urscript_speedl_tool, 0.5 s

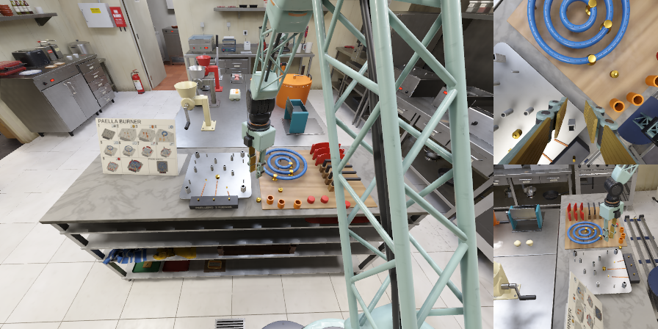R 43 603 632, -1 100 1, 60 1 -80, 38. Camera 726, 0 67 75, 100 0 0

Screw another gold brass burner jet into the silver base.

speedl(in_tool([0.102, 0.136, -0.002, 0.01, 0.01, -1.28]), a=5)
rq_move(200)
